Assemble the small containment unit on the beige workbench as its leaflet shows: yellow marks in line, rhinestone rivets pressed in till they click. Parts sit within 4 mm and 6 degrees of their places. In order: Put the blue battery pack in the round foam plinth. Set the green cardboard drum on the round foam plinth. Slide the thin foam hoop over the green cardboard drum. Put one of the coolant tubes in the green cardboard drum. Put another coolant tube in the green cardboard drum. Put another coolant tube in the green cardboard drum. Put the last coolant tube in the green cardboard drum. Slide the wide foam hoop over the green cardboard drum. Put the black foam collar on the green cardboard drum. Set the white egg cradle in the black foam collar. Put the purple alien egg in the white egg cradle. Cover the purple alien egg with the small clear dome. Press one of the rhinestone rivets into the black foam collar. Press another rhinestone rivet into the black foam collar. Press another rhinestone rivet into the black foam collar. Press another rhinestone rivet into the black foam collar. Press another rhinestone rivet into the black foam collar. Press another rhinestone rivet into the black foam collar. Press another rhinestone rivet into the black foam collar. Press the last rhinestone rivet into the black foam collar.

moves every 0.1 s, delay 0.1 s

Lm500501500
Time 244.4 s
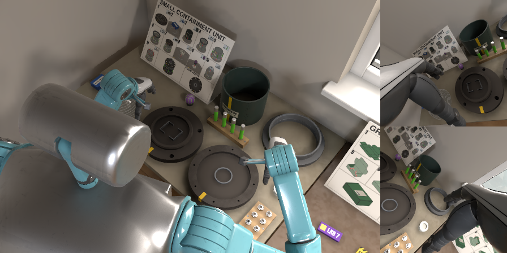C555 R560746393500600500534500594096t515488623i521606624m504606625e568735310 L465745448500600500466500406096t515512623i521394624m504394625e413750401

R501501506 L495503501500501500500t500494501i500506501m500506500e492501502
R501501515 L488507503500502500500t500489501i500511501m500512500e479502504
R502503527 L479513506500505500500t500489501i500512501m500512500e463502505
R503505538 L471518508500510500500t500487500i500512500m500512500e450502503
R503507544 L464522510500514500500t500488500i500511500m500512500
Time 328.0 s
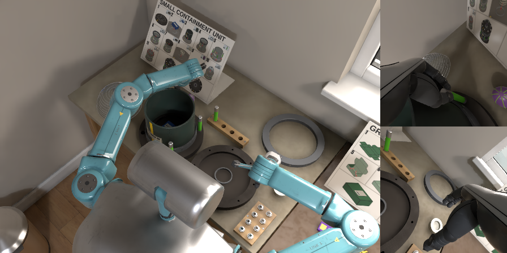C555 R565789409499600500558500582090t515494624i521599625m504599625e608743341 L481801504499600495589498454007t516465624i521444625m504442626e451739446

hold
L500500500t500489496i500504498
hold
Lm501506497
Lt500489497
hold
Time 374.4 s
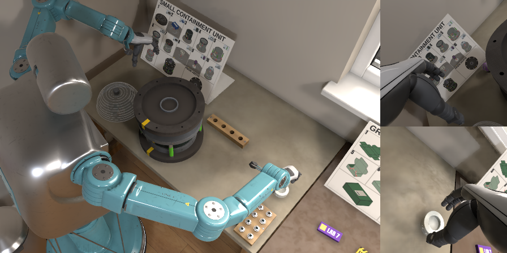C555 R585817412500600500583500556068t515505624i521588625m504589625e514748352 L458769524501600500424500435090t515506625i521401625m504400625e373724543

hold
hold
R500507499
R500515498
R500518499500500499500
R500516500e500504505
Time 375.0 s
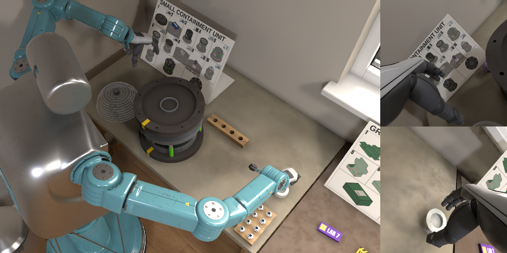C555 R585821412500600500583500556068t515505624i521588625m504589625e514749352 L458769524501600500424500435090t515506625i521401625m504400625e373724543

R500509500
R500503500
hold
Rt500503500i500496500m500497500
Rt500505500i500494500m500495500
Rt500505500i500494500m500495500
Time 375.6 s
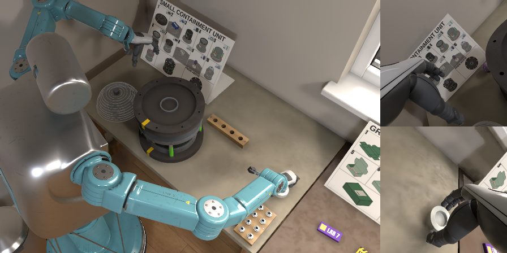C555 R585824412501600500583499556064t515507624i521585625m504586625e514750354 L458769524501600500424500435090t515506625i521401625m504400625e373724543

Rt500505500i500494500m500495500
Rt500505500i500495500m500495500
Ri500495500m500495500
Rt500504500i500495500m500495500
Rt500499500i500501500m500495500
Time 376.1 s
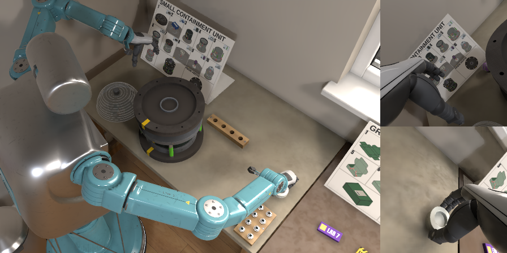C555 R585824412501600500583499556053t515512624i521579625m504580625e514750354 L458769524501600500424500435090t515506625i521401625m504400625e373724543

Rt500502500i500499500m500499500
Rt500508500i500496500
Rt501514499i500492499m500498499
Rt501515499i500492499m500496499
Rt501514498i499491499m500494499
Ri499490499
R500499500
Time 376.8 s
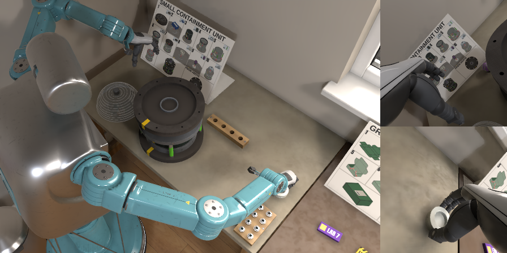C555 R585824412501600500583499556050t515514625i521578625m504579625e514750353 L458769524501600500424500435090t515506625i521401625m504400625e373724543

R500491501
R498480502
R489470506500499500500
R479466511500496501500
R471464517500494501500
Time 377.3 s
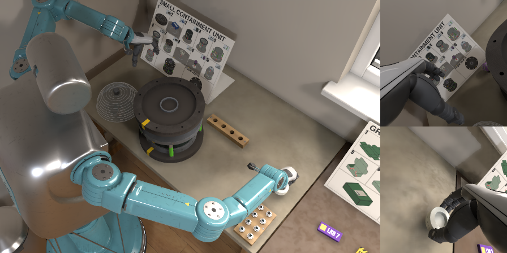C555 R582815413501600500582499557050t515513624i521578625m504578625e514745349 L458769524501600500424500435090t515506625i521401625m504400625e373724543

R465464521500492500500
R462466522500491500500
R460467522500491501500e499486492
R460468523500491501500e500486496
R459470523500491501500
